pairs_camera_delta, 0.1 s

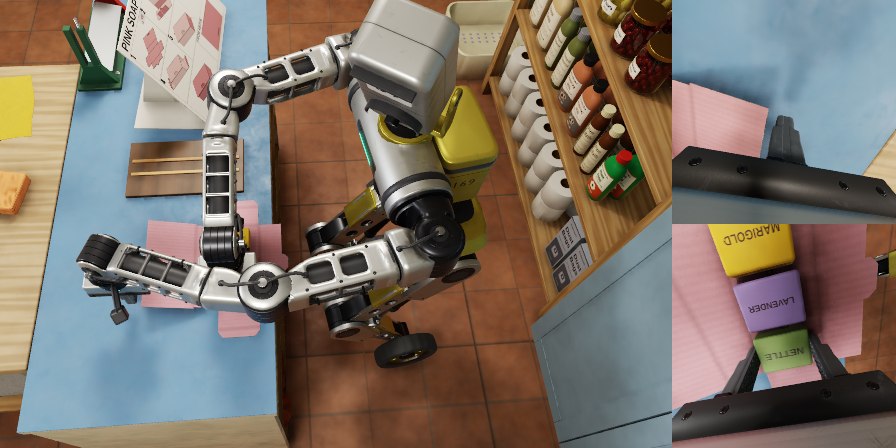R -212 133 1165, -3 46 89, 100 -6 7, 63. L -415 149 1120, -8 46 89, -99 3 -11, 0. Base. Camera 1121, 3 -46 -89

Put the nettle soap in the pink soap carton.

R: position x=-1 y=+1 z=+4 rotation rx=+0.2 ry=+0.3 rz=-0.1 grip=-10 | L: position x=-5 y=+5 z=+11 rotation rx=-0.4 ry=-0.9 rz=+0.5 | base forward=+0 left=+0 turn_left=+0.0
